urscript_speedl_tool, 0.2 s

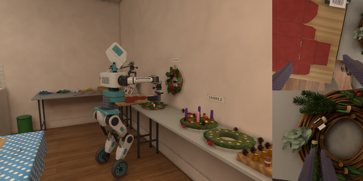R 280 461 2112, 0 100 0, -44 0 90, 14. L -59 217 2462, 0 100 0, 64 0 -77, 128. Base. Camera 535, 0 14 99, 100 2 0

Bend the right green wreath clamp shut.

speedl(in_tool([0.001, -0.019, 0.054, 0.00, 0.00, 0.00]), a=5) # right
rq_move(228) # right
speedl(in_tool([0.000, 0.000, 0.000, 0.00, 0.00, 0.00]), a=5) # left
rq_move(0) # left
set_base([0.000, 0.000, 0.00])
